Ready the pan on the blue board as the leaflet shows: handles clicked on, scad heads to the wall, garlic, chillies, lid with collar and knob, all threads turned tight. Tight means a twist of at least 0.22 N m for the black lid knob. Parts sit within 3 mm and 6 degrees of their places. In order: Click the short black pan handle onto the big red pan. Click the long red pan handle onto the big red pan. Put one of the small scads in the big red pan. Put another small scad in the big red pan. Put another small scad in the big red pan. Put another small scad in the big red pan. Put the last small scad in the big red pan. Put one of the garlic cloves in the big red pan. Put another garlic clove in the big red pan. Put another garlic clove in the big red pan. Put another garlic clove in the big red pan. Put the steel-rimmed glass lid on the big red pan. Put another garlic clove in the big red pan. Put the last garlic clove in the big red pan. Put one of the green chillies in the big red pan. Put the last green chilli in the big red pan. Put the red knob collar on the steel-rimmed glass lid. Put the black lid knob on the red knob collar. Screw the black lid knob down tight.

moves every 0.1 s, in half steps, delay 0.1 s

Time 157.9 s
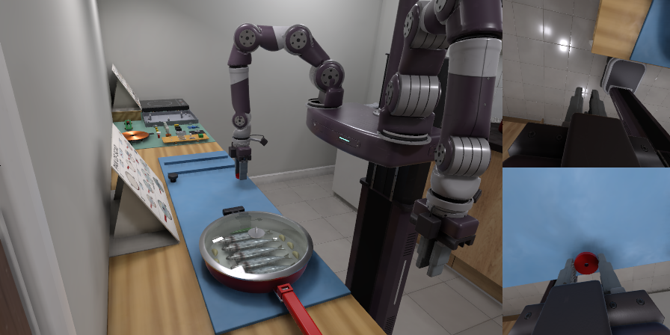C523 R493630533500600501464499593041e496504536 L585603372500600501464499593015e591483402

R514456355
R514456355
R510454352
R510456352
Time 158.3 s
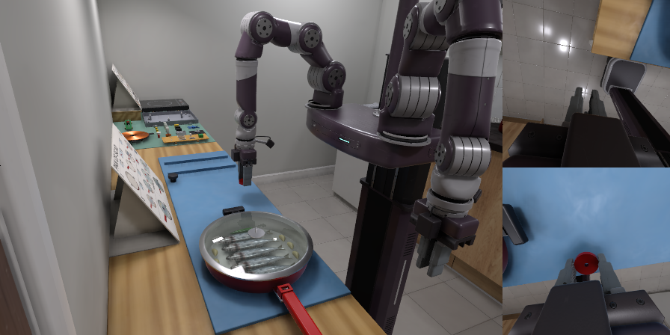C523 R497622504500600500464500593041e504496511 L585603372500600501464499593015e591483402

R512460354
R517466356
R517478356
R517490356
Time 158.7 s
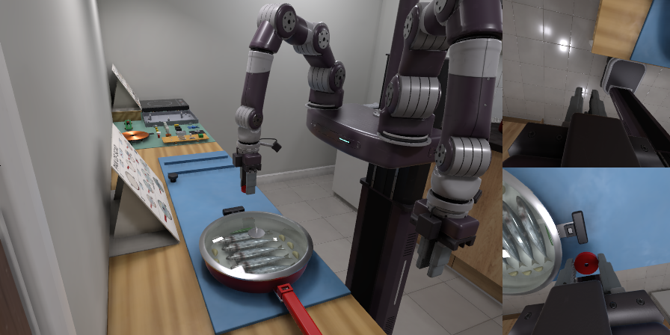C523 R499615474500600501464499593041e516492493 L585603372500600501464499593015e591483402

R518496354498500499500
R518498354
R516498360
R515498370
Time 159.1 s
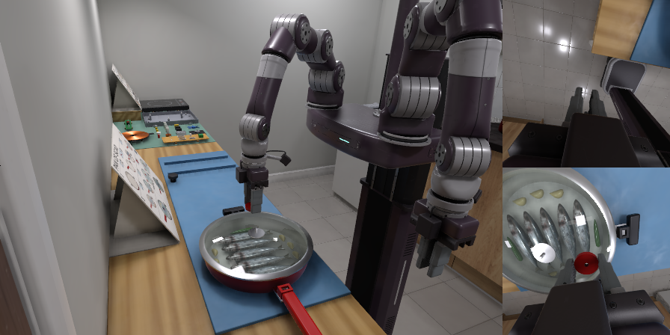C523 R503615444500600502464499593041e524499479 L585603372500600501464499593015e591483402

R511502409
R507506447
R502504480
hold
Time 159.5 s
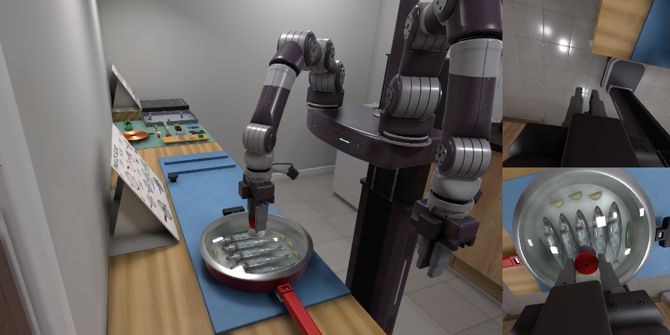C523 R505616427501600501464499593041e528509471 L585603372500600501464499593015e591483402

R499498502
hold
hold
R501500503
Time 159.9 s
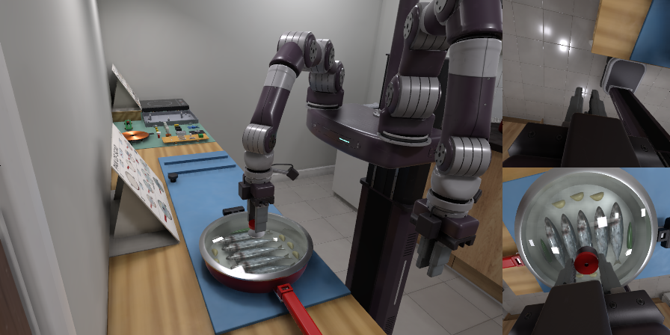C523 R505616427501600500464500593041e528509471 L585603372500600501464499593015e591483402

R499502502499500497500
R499504504
R499504504
R501508503
